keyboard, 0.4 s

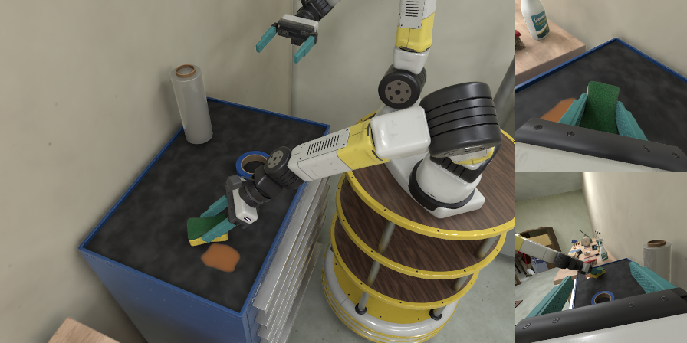R 30 553 970, -52 13 -84, -85 -1 53, 110. L -163 775 539, -75 65 -11, -15 0 99, 53. Camera 819, -4 73 68, 100 5 0

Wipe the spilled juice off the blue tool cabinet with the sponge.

L> a1 r1 w1 x1
